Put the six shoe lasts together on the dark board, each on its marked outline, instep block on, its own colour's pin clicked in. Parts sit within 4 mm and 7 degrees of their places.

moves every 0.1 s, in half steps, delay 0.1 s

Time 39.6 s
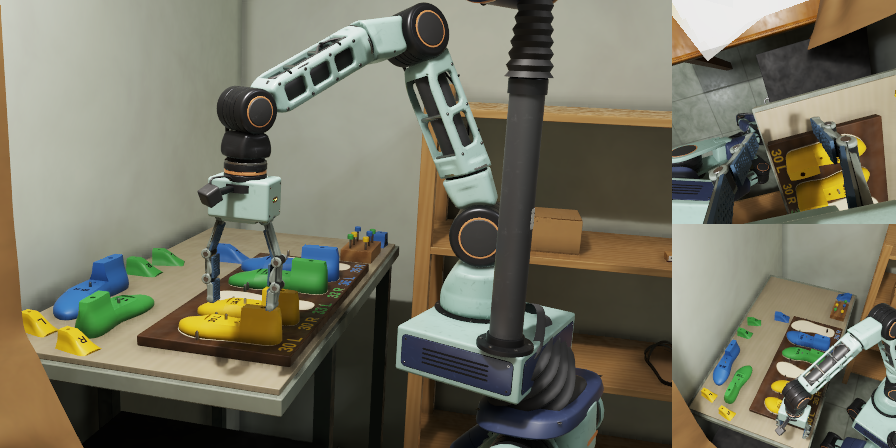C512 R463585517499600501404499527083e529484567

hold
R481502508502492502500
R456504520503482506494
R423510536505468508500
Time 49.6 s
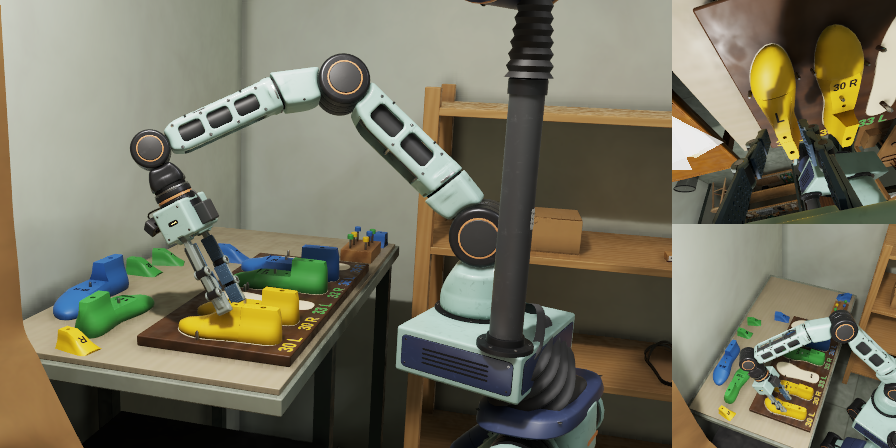C512 R452596549548587486527501596047e499506579

R418470517506500521520
R398484522510500529500
R390496523509500533510
R388502523509500533500
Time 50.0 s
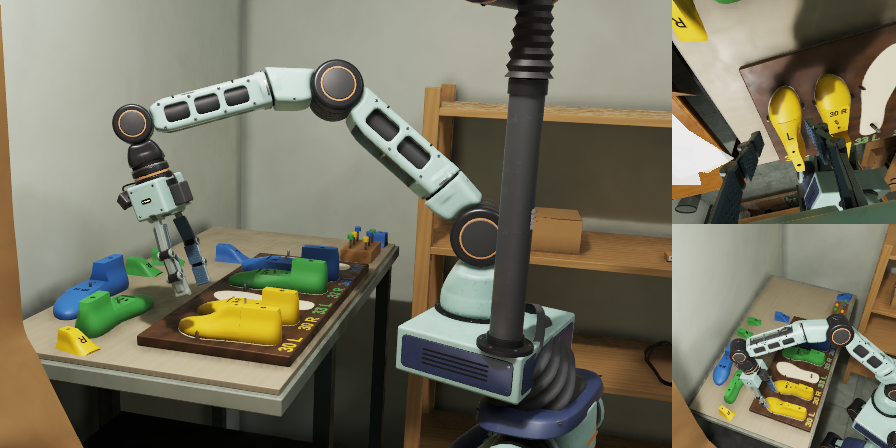C512 R434591554533594491527500596069e496509576

R384504524509500533514
R384506524509500533500
R388506523507500533512
R400504522508500529500
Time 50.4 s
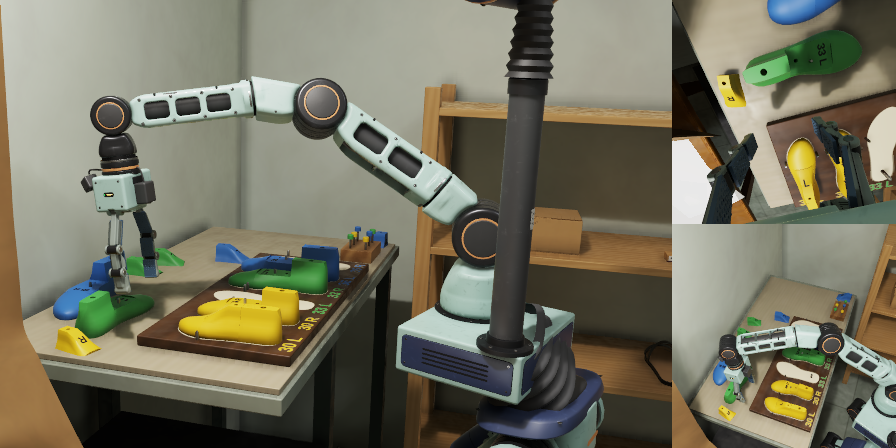C512 R409592559510599497527500596088e490517573

R418504519508500525504
R441504511504500518500
R463500507503500512500
R482500504
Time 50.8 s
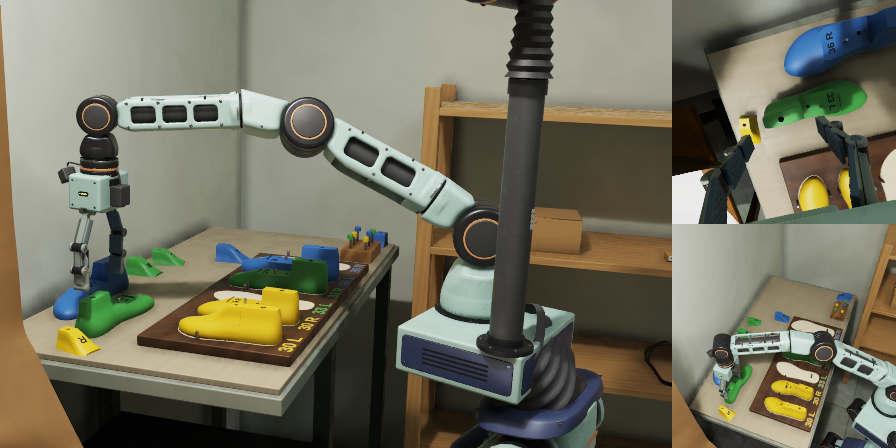C512 R393592562495600501527500596096e484525570

hold
hold
hold
R498516500
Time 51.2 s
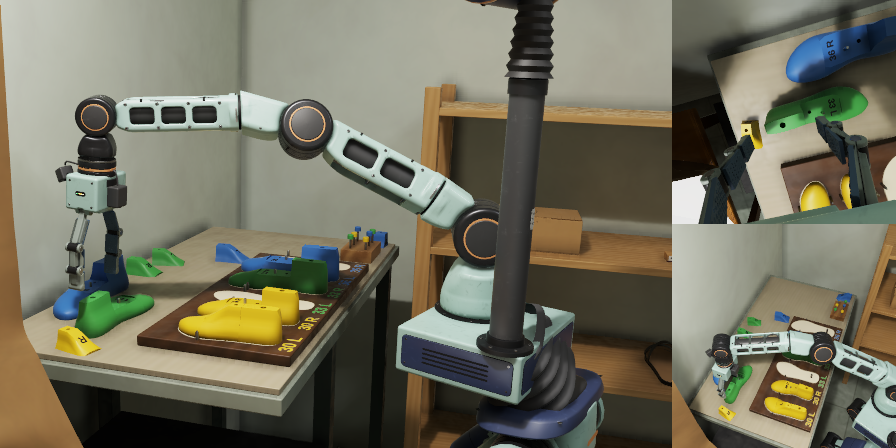C512 R392592563494600502527500596096e484526569

R494534500500500502500
R494546501
R496546502
R496536502
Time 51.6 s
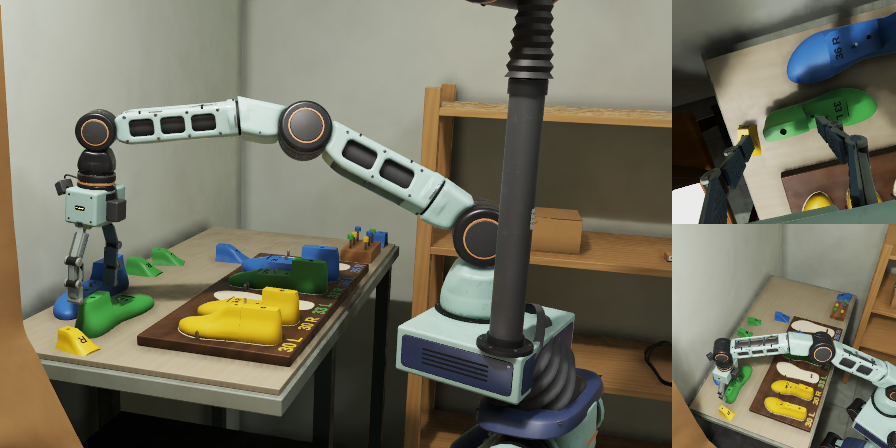C512 R391600563493600502527500596096e484526570

R498524500500500500460
R500514500500502500460
R500506500500502500460
R500502500500500500460
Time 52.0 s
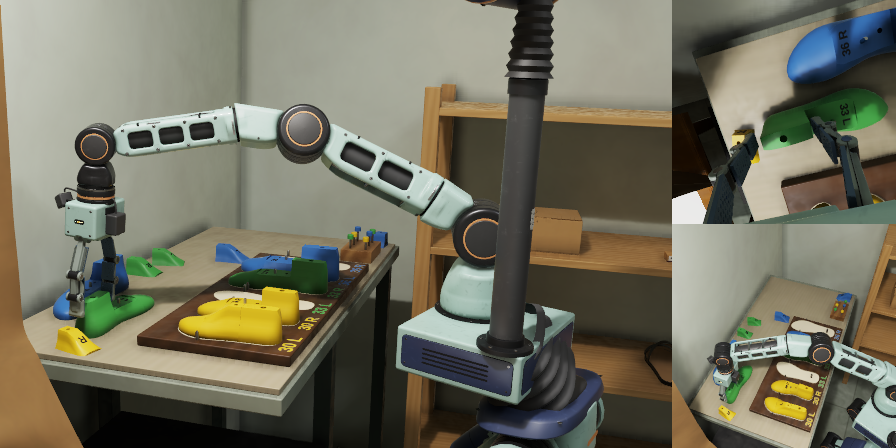C512 R391605563493600502528500596078e483528571

R500500500500500500460
R500500500500500500490
R500500500500500500490
R500500500500500500490
R500498500500498500500
R500480500500496500500
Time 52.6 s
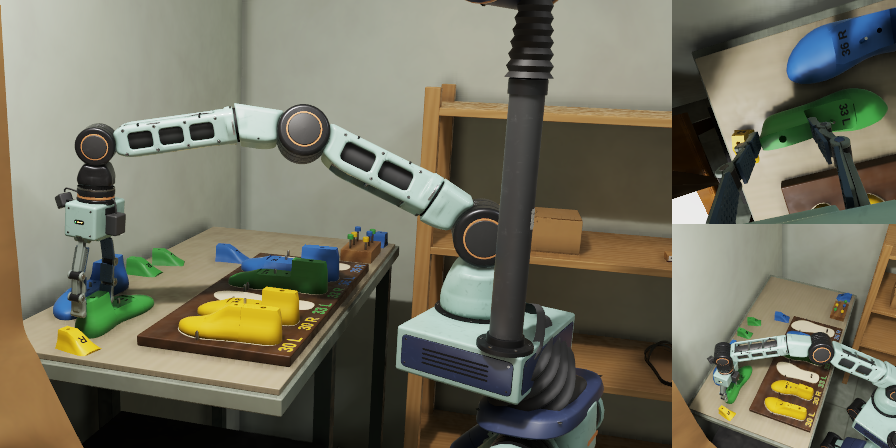C512 R391605563493600502528500596073e483528571

R508456503500490500500
R541438515502472500500e538438531
R578434527502454498500e568402552
R603450537502444496500
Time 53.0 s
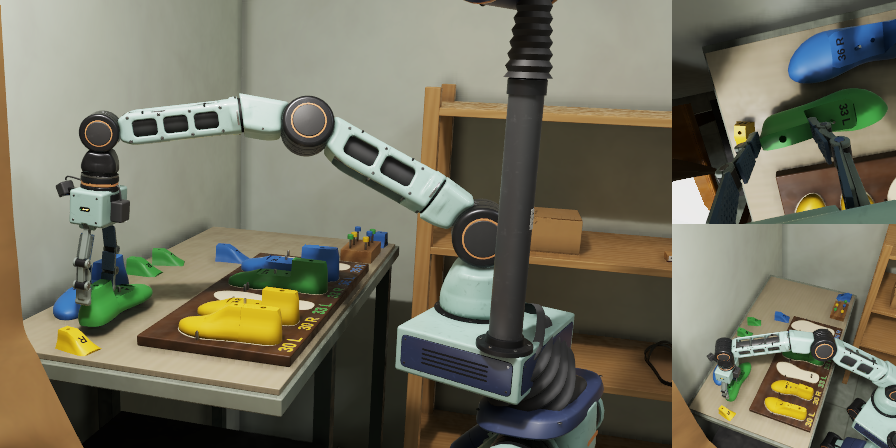C512 R394597564493600501517500599073e487521574

R615472538502442494500
R619490540500444494500
R619492540500444496500
R619496540502444496500
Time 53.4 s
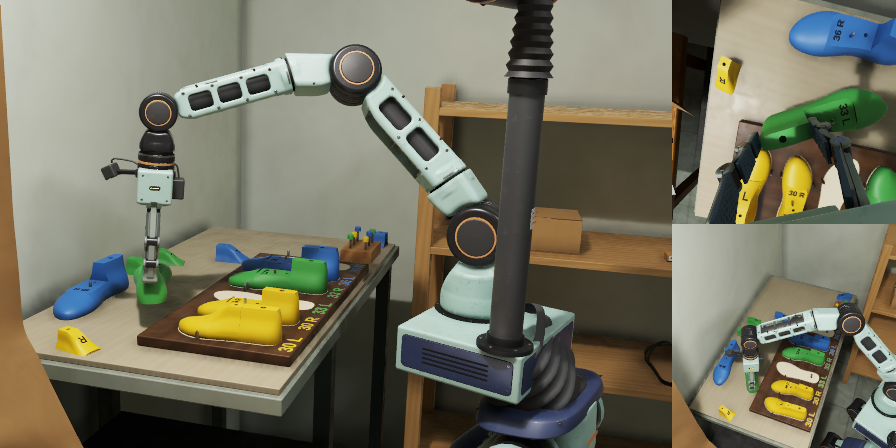C512 R418590572494600498474500597073e508500585

R621494540502444496500
R619494540502444496500
R617494540500444496500
R617496540500444498500
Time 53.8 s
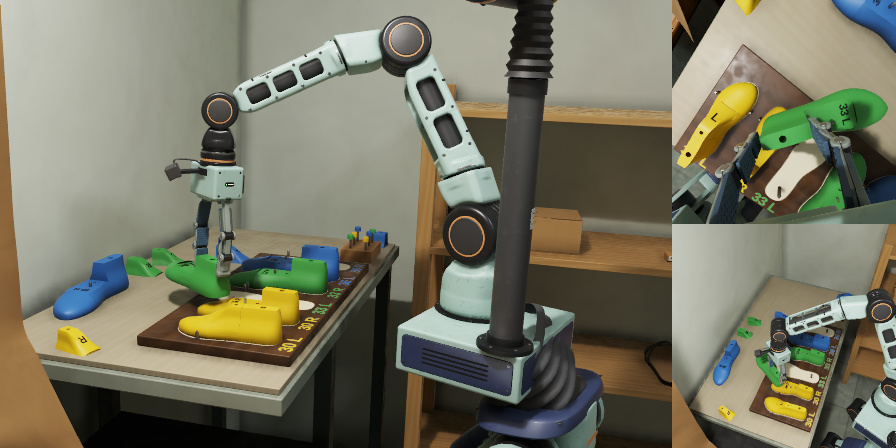C512 R445590581495600496435500576073e530487588

R617496540500444498500
R609494535500448498500
R596496532500454498500
R568496524502468500500
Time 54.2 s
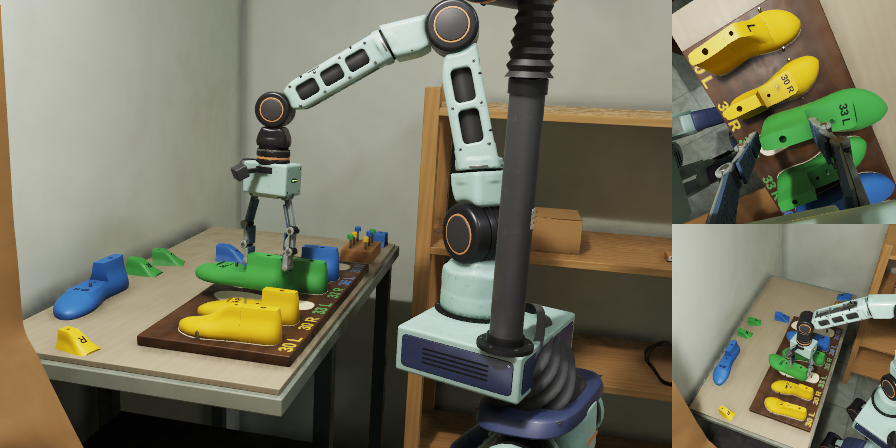C512 R470589589497600493410500543073e549479579

R541496513502480500500
R516496505
R502496502500498500500
hold
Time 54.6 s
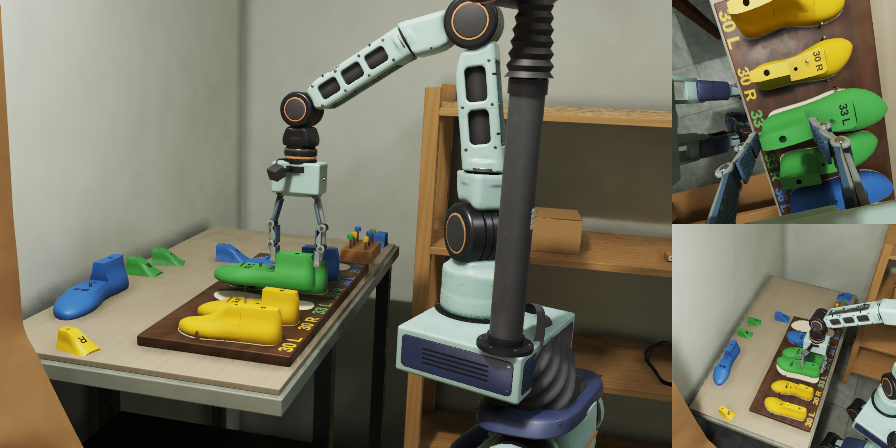C512 R481589592498600494404500527073e555478570

hold
R498508500
R498516500500502504500
R498520500
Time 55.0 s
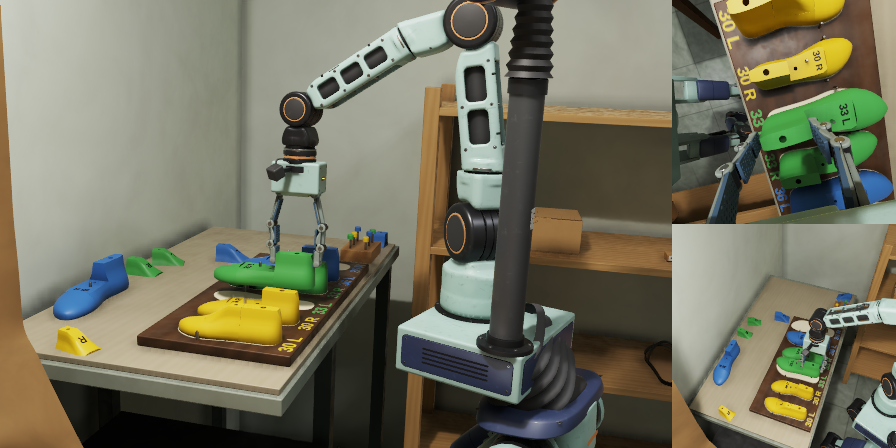C512 R481589593499600493404500527073e554478571

R500520500
R500528500
R498530500
R498526500
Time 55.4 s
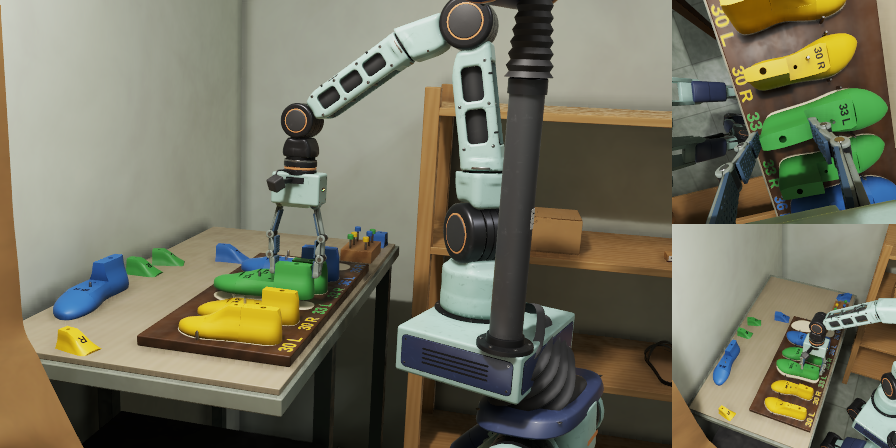C512 R481595592498600493404500528073e553478574

R500520500
R500510500
R500504500500500502500
hold
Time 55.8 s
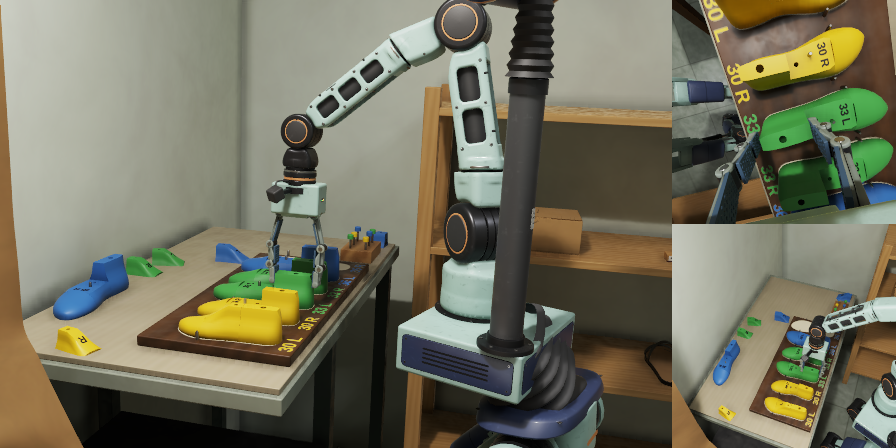C512 R481599593498600493404500528074e551479578

hold
R500504500500500502517
R500500500
hold
R500496500
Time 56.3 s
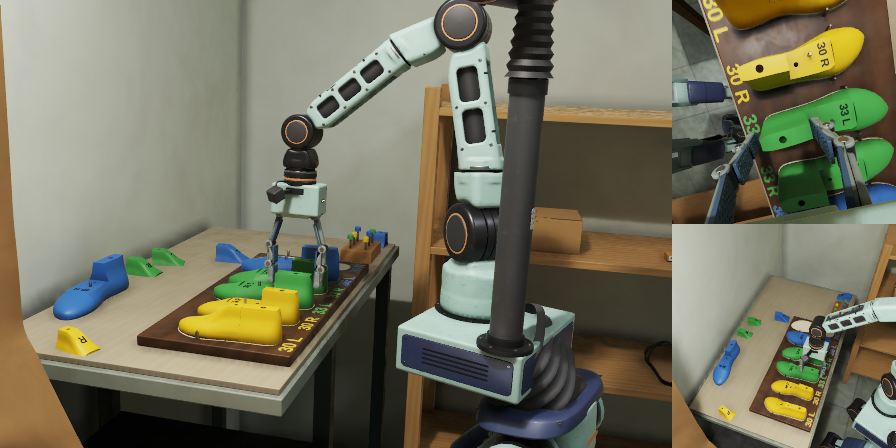C512 R481599593497600493404499528085e552479577

R500494500
R500486500
R500474500
R494464498500496500495
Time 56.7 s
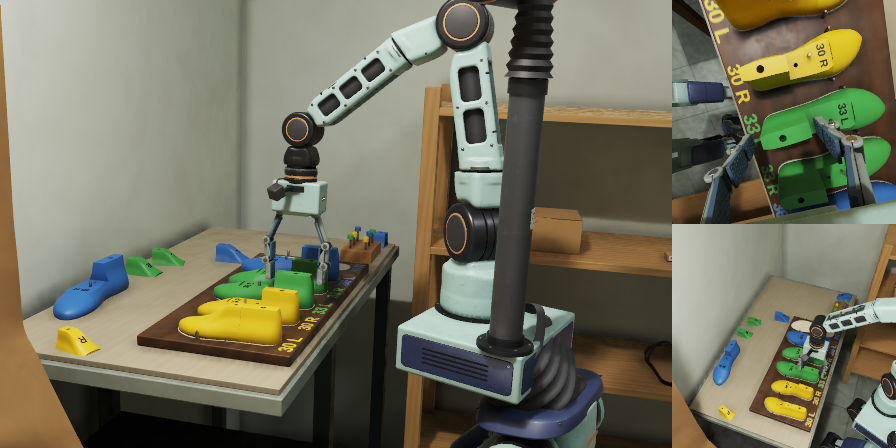C512 R481598593497600493404499528091e552479575

R461464481502482502500
R425472462506466502491e474510546
R404490448506458504500e450520576
R394504443505456506495e427530576
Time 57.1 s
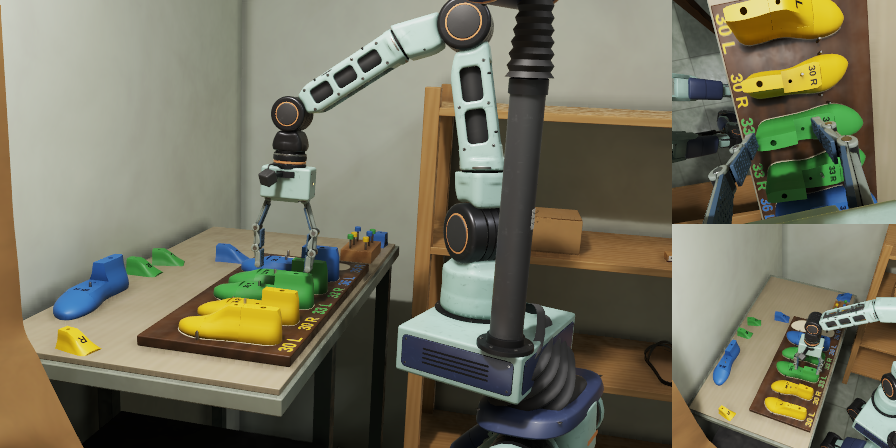C512 R472590588497600495401497515080e551479577

R393512439505456506500
R391514439508456505495
R393514441508456505500
R391516439507456507495
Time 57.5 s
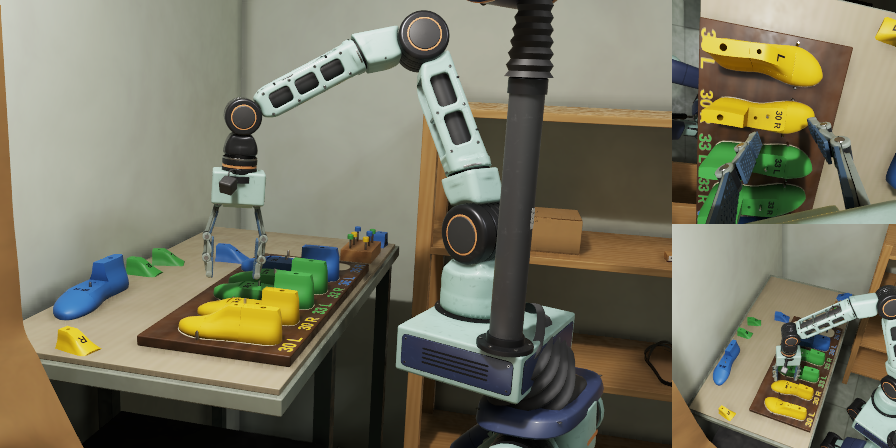C512 R449592576495600498402495481070e532487591

R393514441507456507500
R393514441508456505495
R394514441508456505500
R393514439508454505495
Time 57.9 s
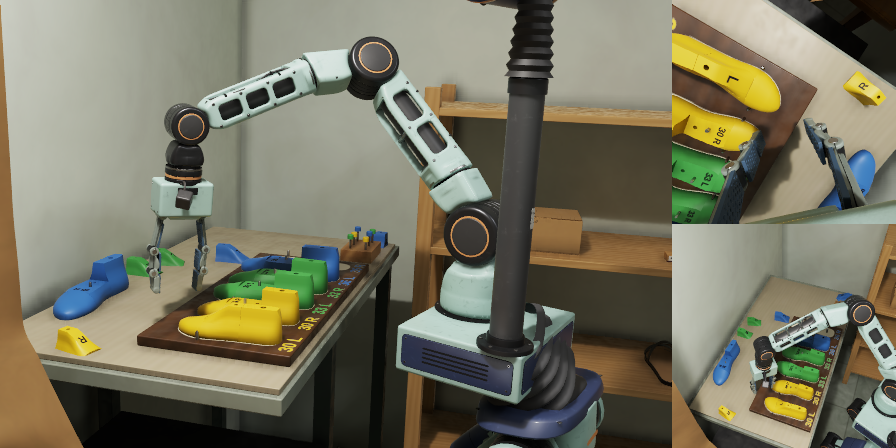C512 R426595563493600501414495450060e510500591

R394514443510456505500
R394514443510456503497
R406512448508462503500
R419512455506468502500
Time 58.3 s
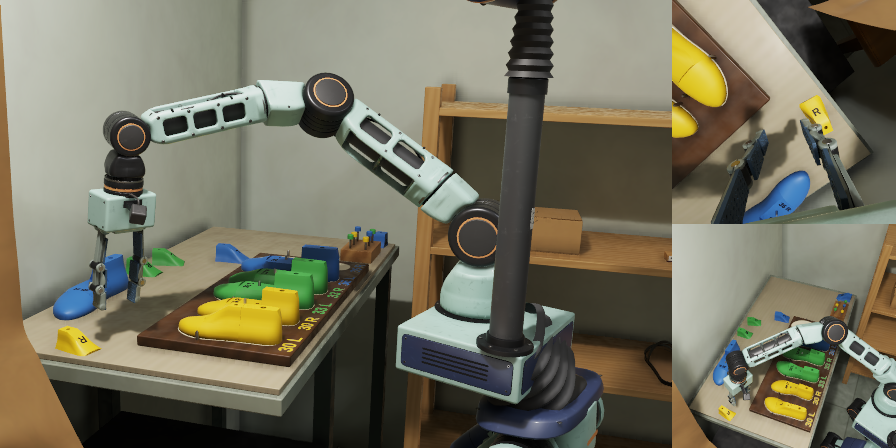C512 R402598550491599505436498423052e490518580

R444508469506476504500
R467504483504486504500
R483498493502494502500
hold
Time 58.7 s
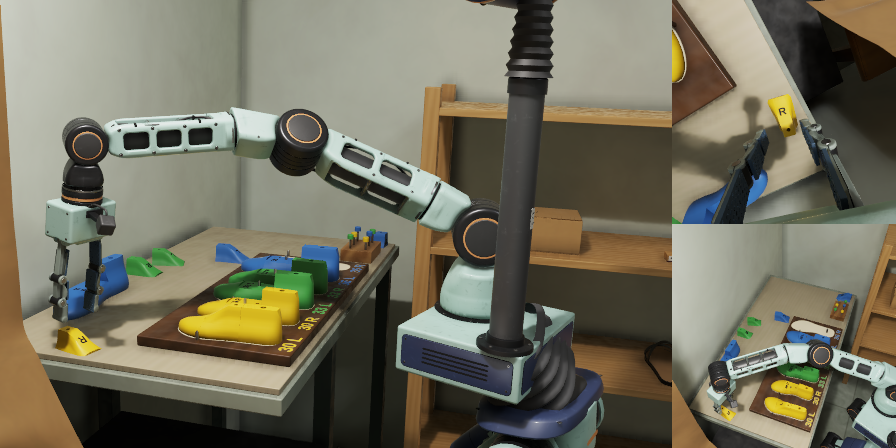C512 R389600543489599507451500413052e481532567

hold
R500500502
R500502502
R498514500500498502500
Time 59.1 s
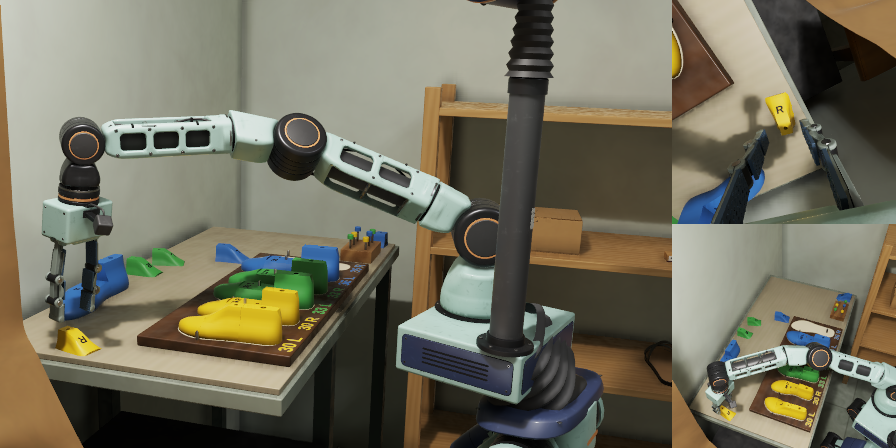C512 R389600543488599507451500413052e480533565

R498530500
R496542502
R496544504
R496534502
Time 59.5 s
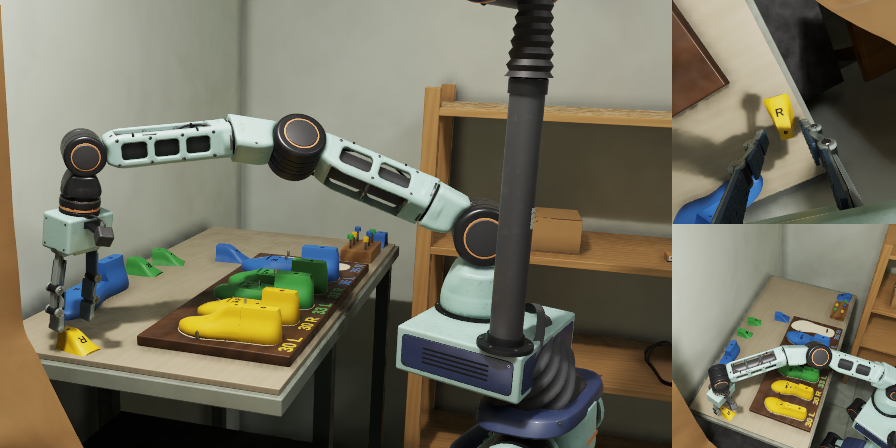C512 R388606543488599507452500412052e480534567

R498522502500500500460
R498512500500500500460
R498506500500500500460
R500502500500500500460
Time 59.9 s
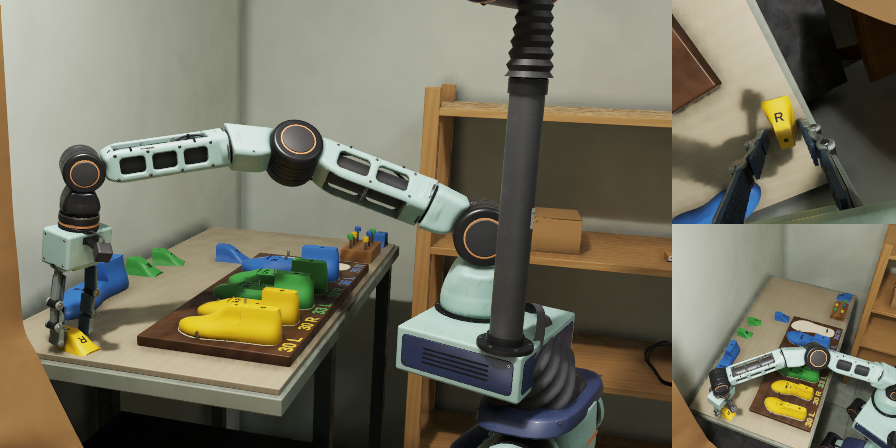C512 R388611543488599507452500412045e479536567

R500500500500500500466
hold
hold
hold
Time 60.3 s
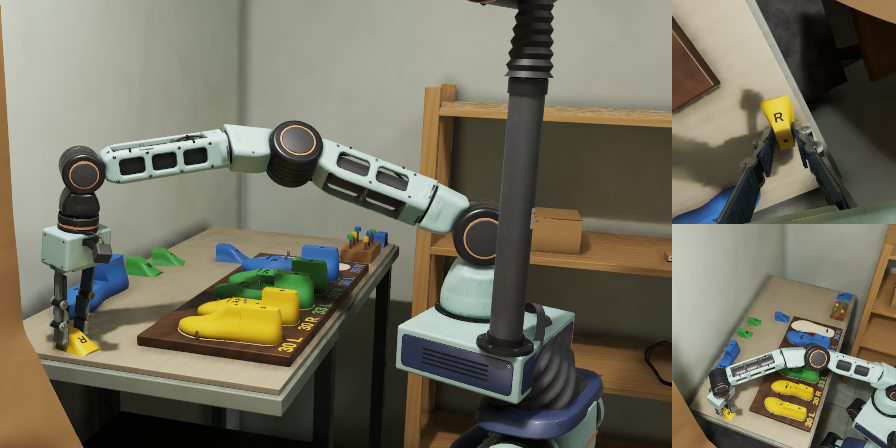C512 R387612543488599507452500412029e479536567

R500496500
R502482500498504500500
R506466502498512500500
R519462510496530500500
R533466515494546500500
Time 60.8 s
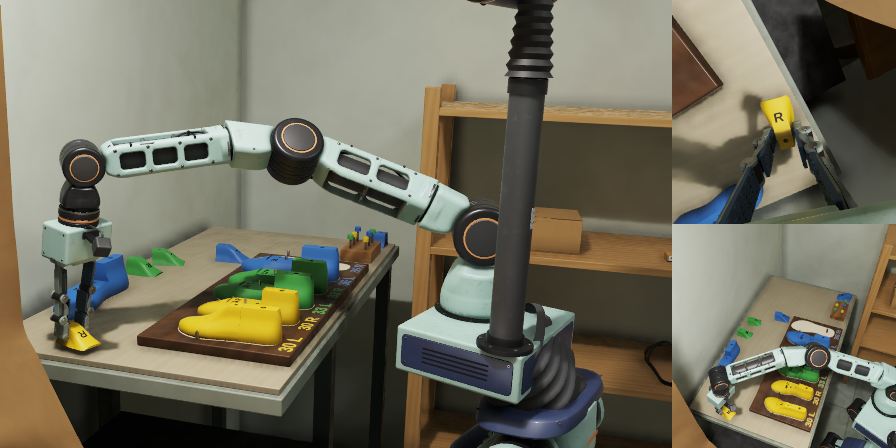C512 R388608544488599506448499414029e480534567

R545474520492554497500e525456538
R549480520492556497500e527458540
R549486520492556497500
R551486520492556497500
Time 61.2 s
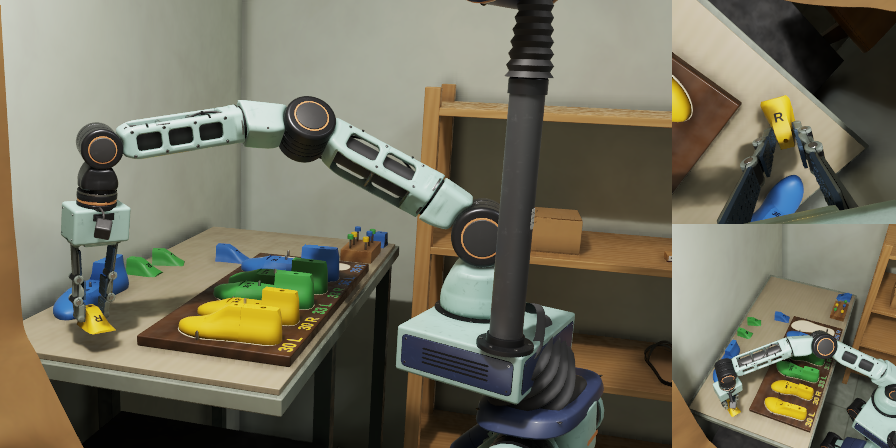C512 R397602547491599506420496440029e485524575

R551490520494554496500
R549490520494554496500
R548490522494556496500
R550490522496556496500
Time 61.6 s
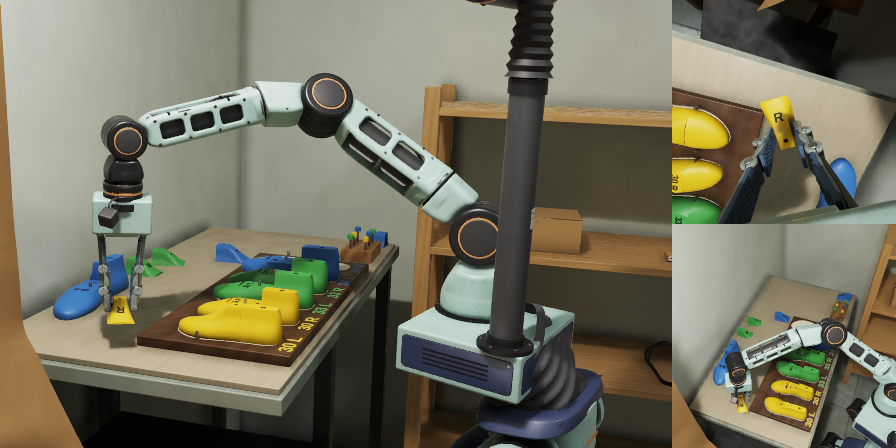C512 R408599552495600504402496479029e492514580

R550490522496554496500
R551490520496556496500
R551490520496554496500
R551490520498556496500
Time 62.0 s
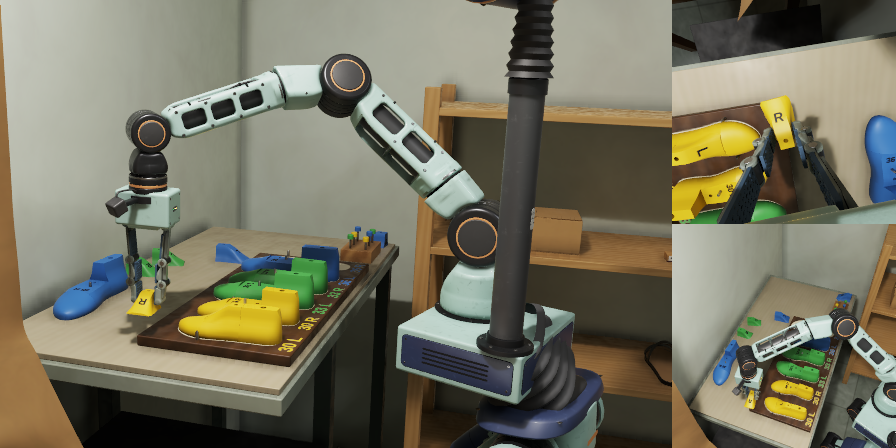C512 R419597556498600502402498522029e501506583

R550488522499556494500
R548490522499554494500
R550490522500556494500
R551490520500556494500
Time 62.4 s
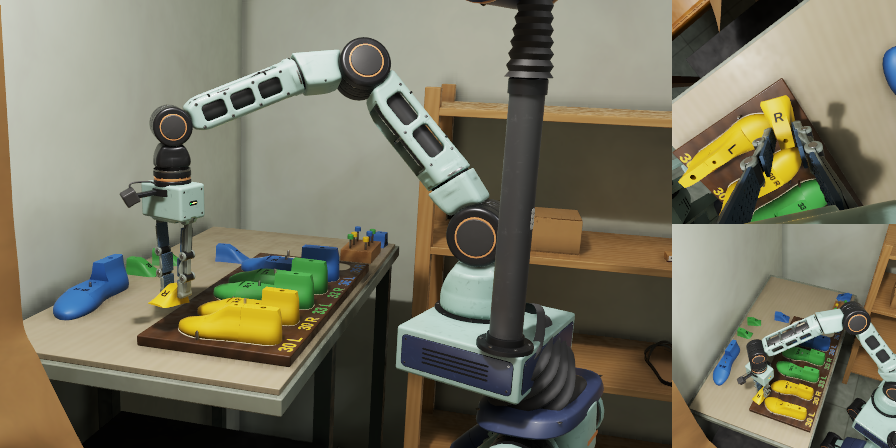C512 R430595561502600500420502560029e509498583

R551490520500554494500
R550490522500556494500
R550490522502556494500
R548490522503554492500
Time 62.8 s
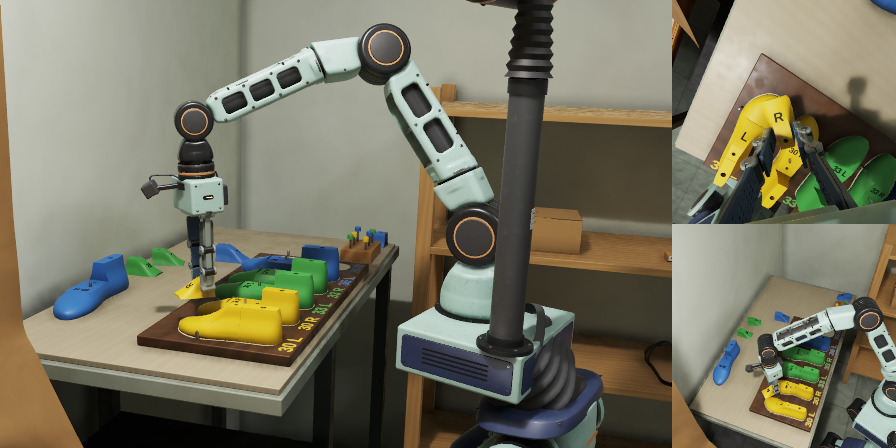C512 R441593566506600499453504588029e518491581

R549490520503554492500
R551490520502554494500
R551490520504554494500
R549490520505552492500
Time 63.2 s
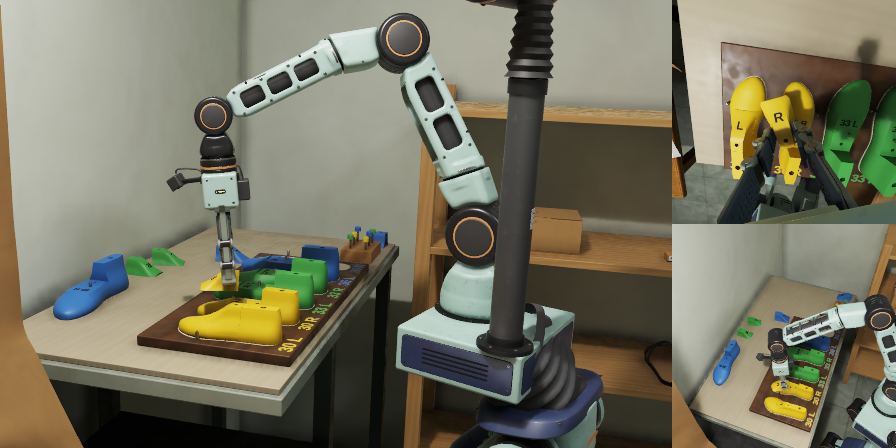C512 R452591570510599498493503600029e526487579

R537492517503542492500
R527494512502530496500
R514498505502514498500
hold
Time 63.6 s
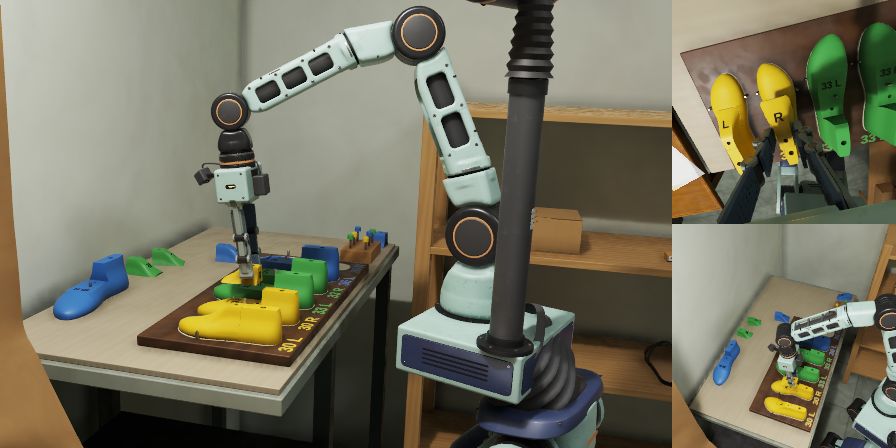C512 R461589574513599496525500597029e532484576

hold
R500514500498498498500
R502528498
R504534498
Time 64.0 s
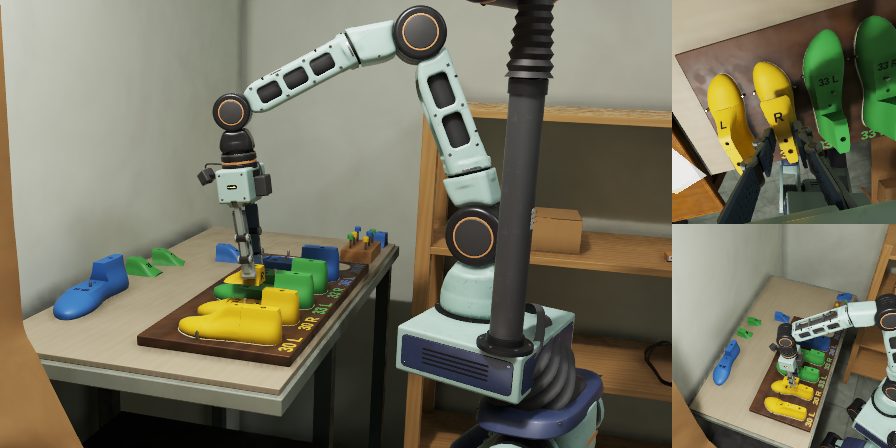C512 R461590574514599496527500596029e531484577

R504530498
R504526500
R502520500
R500518500
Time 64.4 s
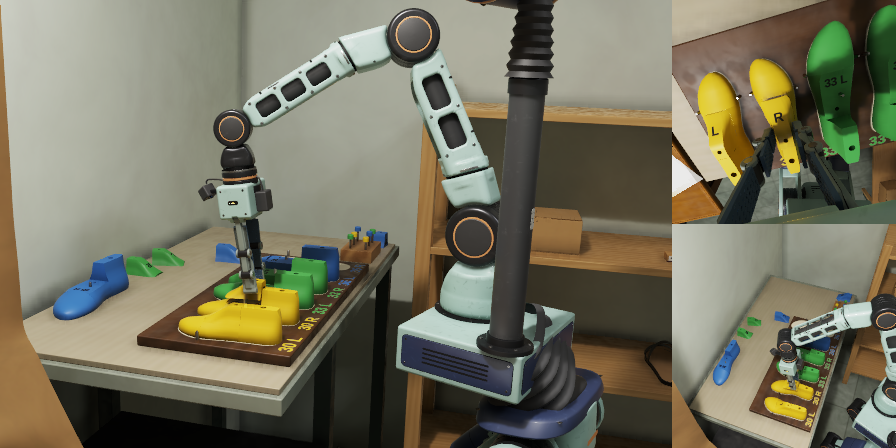C512 R462597574514599496526500596029e529485578

R498516500
hold
R500504500
hold
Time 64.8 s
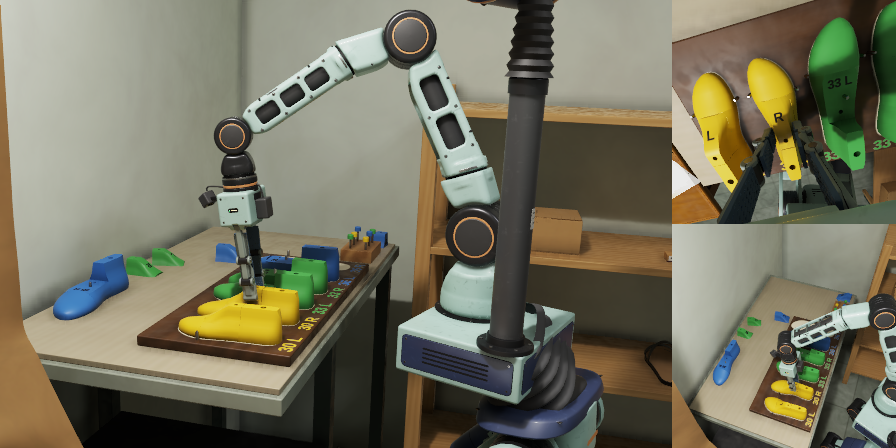C512 R462600574514599496526500596029e528486578

hold
R500502500500500500517
R500500500
hold
R500496500
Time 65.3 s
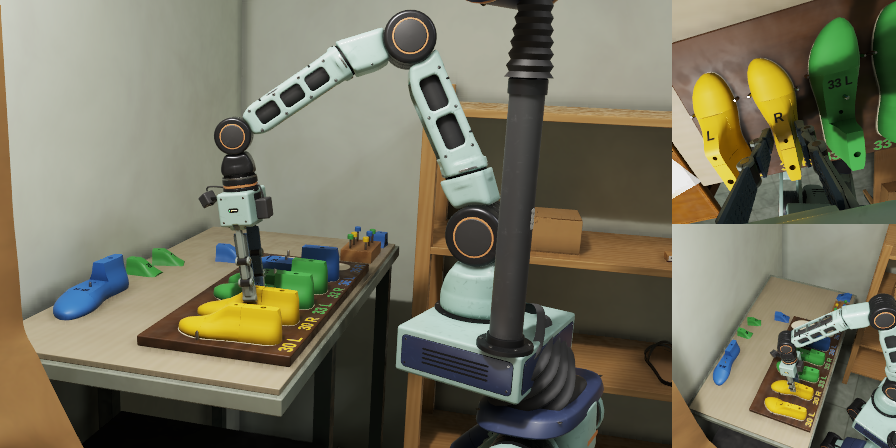C512 R462600574514599495526501596042e528486578

R500492500
R498486500
R496474502
R492462505502504502500
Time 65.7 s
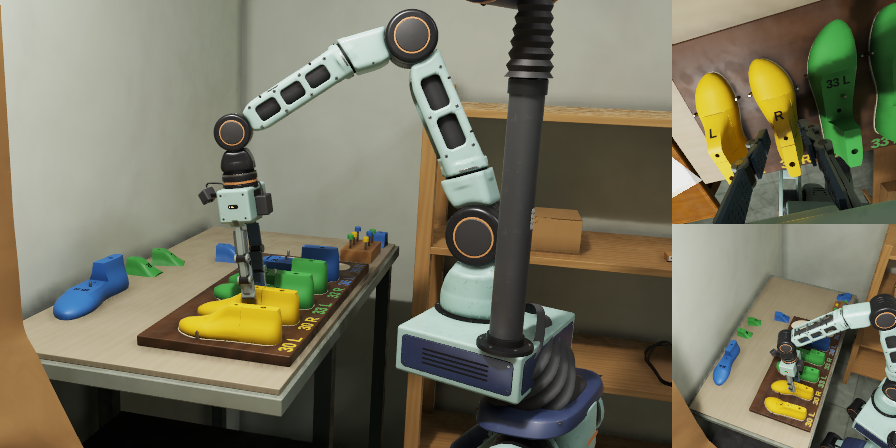C512 R462597574514599496526501596046e529485578

R482464527506524504500
R468472550507544509500
R461488563507552511500
R458500567507554511500
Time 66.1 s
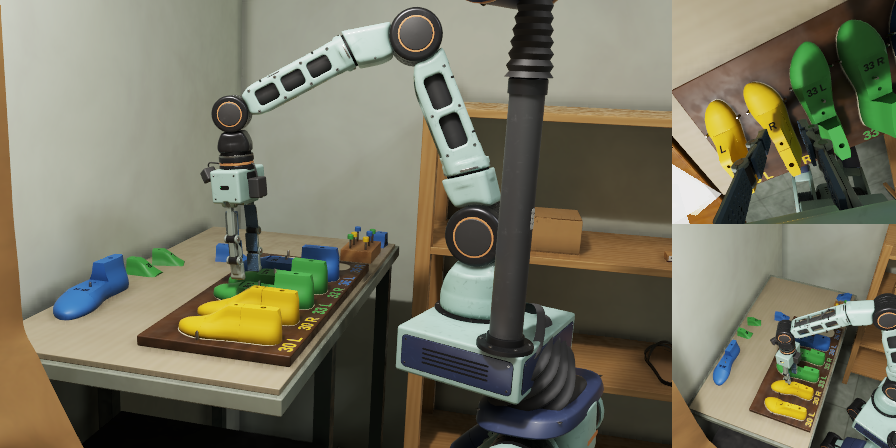C512 R457590581509600497547498588046e531484577

R458506569505556512500
R460508569505556512500
R460508569503554514500e488510523
R458510569503554514503
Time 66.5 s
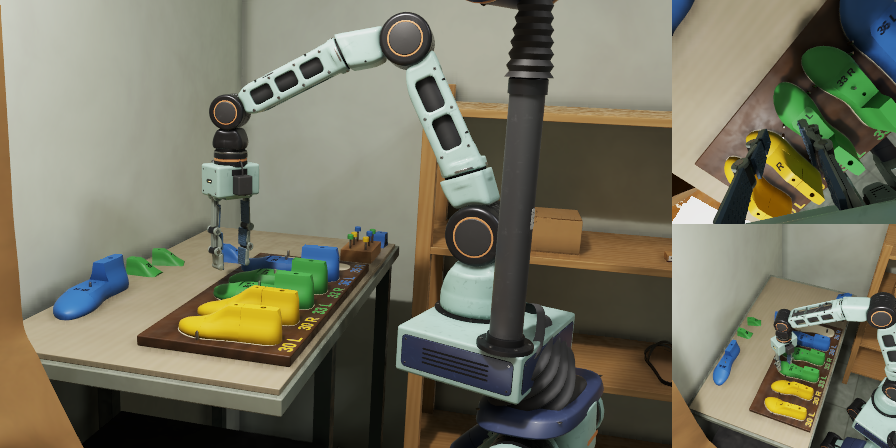C512 R448591596500600499579501561046e528486580

R460508571501554514500
R460508567501552514500
R460508569499552514500
R460508567497552514500
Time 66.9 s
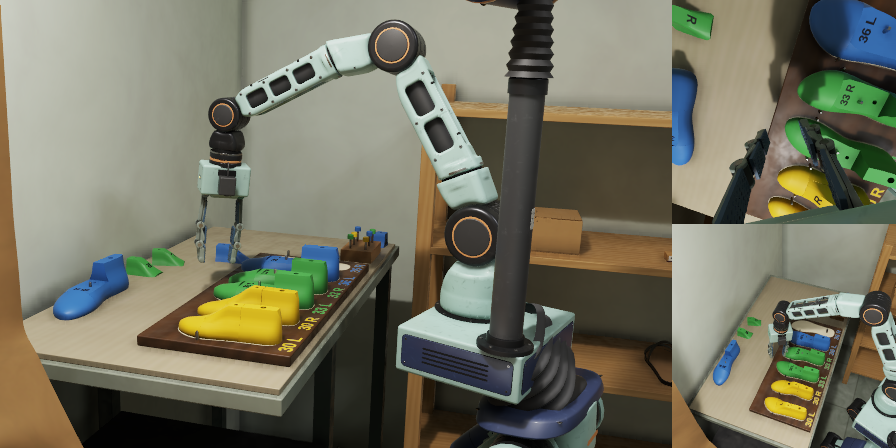C512 R439593612490599502597509524049e524489585

R460508567497552516500
R460508567497552516500
R460508569495554516500
R458508569493554517500
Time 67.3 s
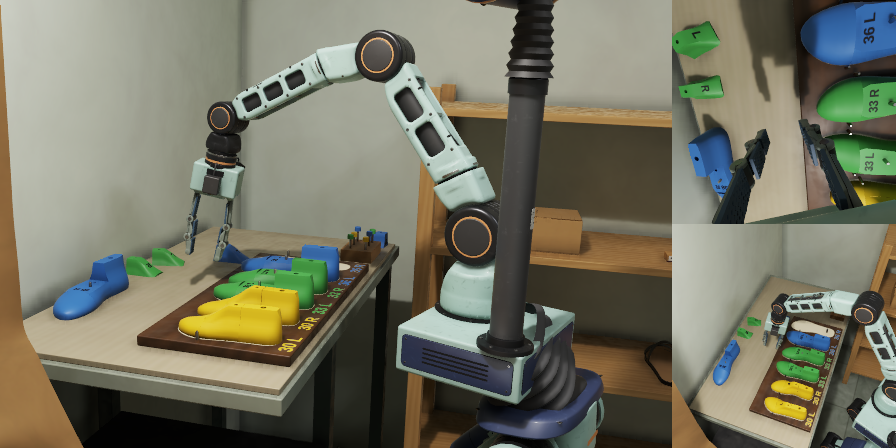C512 R430595627481598505597520484049e519493590

R458508569491552517500
R460508569489552517500
R460510567489550517500
R460508567489550517500
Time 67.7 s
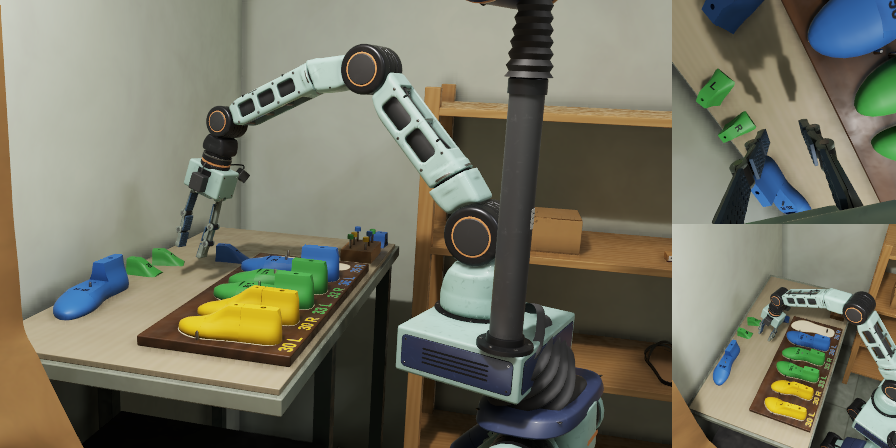C512 R421597642471596506579528445049e514499595

R460508569487550517500
R460508571484552519500
R460508567484550519500
R460506567484548519503
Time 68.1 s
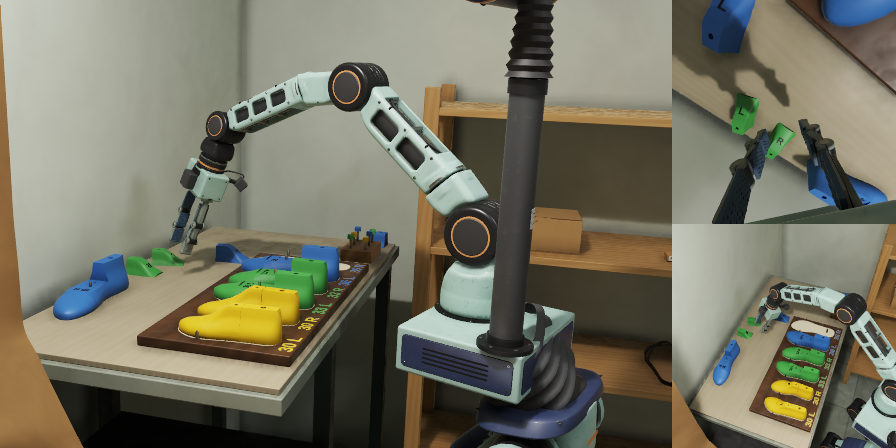C512 R413599658462592509548528417049e508507601

R458508567482548521500
R463508565482546519500
R470506550485536515500
R479504532489522511500
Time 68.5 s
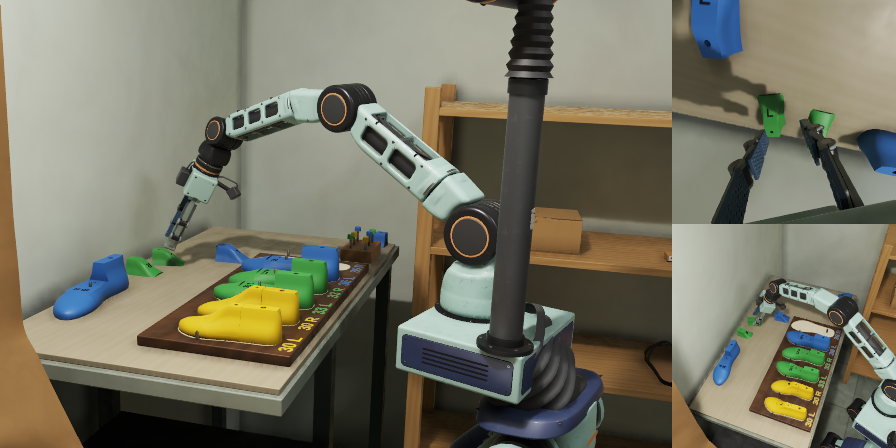C512 R405601672454588512513519403052e503517608

R491502517496512506500
hold
hold
hold
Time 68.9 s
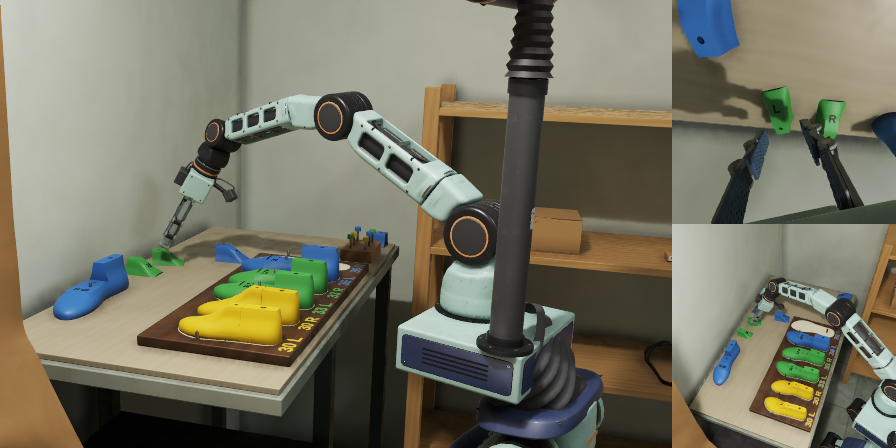C512 R403601675452587512505516401052e502522611

R498512506
R491526511
R485538511502502500500
R483538509
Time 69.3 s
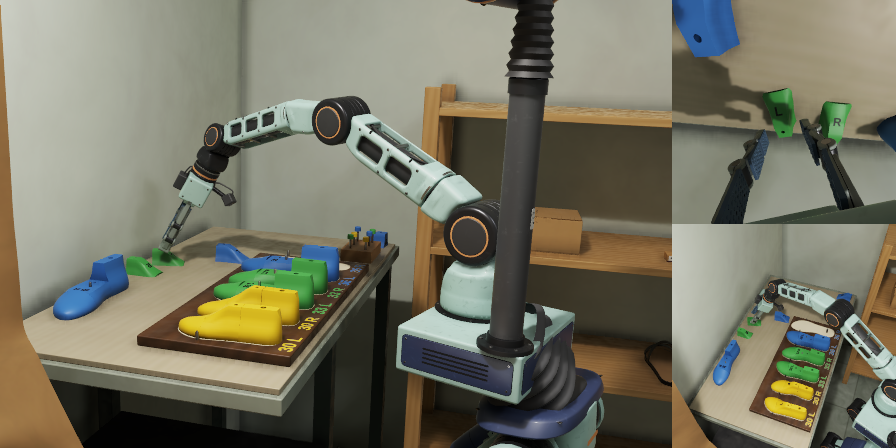C512 R401605676452587512505517401052e501524612

R486530505
R488520505500500502460
R492510501500500502460
R498504500500500500460
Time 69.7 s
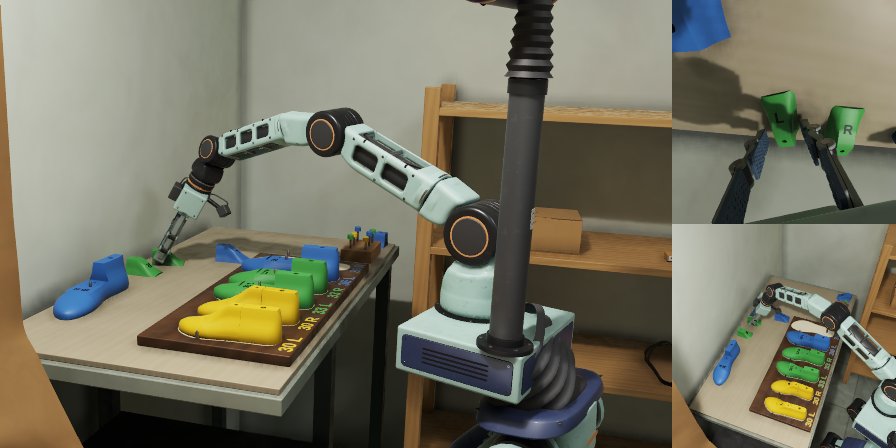C512 R398611677452587513504517402046e498530613

R500502500500500500460
hold
hold
hold
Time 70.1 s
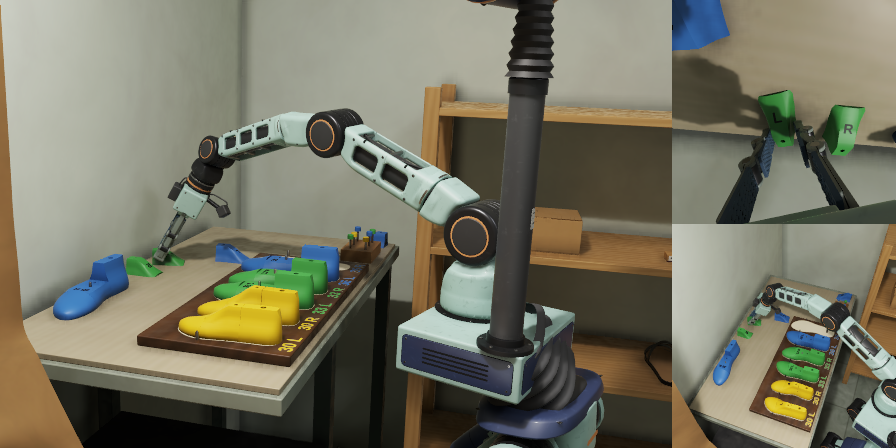C512 R398611677452587513504517402032e498530613

hold
R500504500
R500494500
R500482500
R500474500
